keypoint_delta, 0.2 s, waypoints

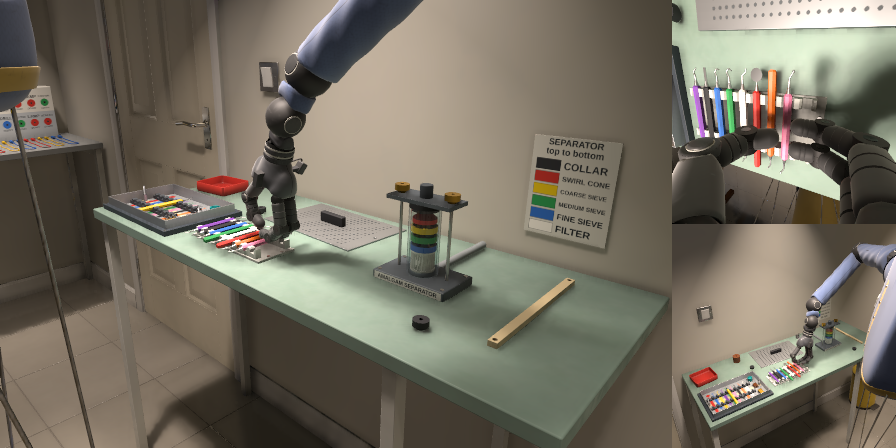R -156 369 1049, -23 95 22, 68 32 -66, 12, tips 0 -17 158, 15 17 160, -15 16 160. Base. Camera 1267, 0 32 95, 100 0 0

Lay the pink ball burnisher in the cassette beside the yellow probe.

R499502500497499503503502497t500499500i500500501m500500500 B500500500
